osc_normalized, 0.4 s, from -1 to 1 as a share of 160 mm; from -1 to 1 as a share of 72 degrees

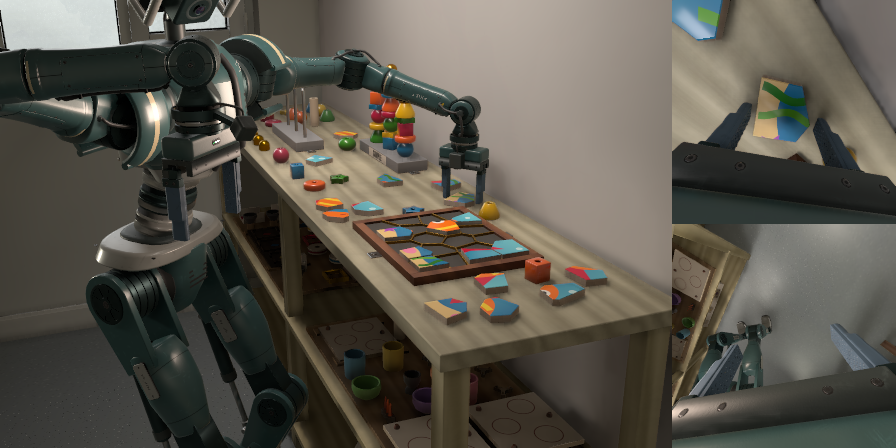R 357 -394 260, 0 0 -100, 0 -100 0, 110. L 425 545 22, 0 0 -100, 98 -18 0, 78. Base. Camera 962 -1209 597, -42 84 -33, 90 44 -3

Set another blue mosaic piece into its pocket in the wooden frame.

[0.000, 0.000, 0.000, 0.000, 0.000, 0.000, -1.00, 0.000, 0.000, 0.000, 0.000, 0.000, 0.000, -0.13, 0.000, 0.000, 0.000]
